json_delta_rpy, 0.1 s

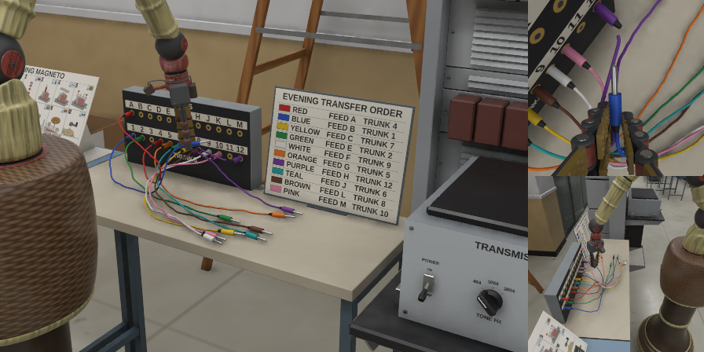R 645 94 161, 11 -5 -99, -64 -76 -3, 12. Base. Camera -643 -1322 803, 70 62 -36, 66 -75 -1

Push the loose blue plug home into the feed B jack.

{"arm": {"position": {"x": 0.8, "y": -0.4, "z": -0.3}, "grip": 0.00}}
